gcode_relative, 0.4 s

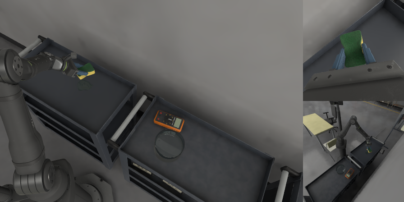R 227 566 132, 65 23 -73, 33 -94 0, 49. Camera 349 -270 1102, 18 49 -85, 97 -25 6

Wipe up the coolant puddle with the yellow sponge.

G91 G1 X-31.4 Y9.7 Z-69.7 A0.0 B0.0 C1.4 S47.5
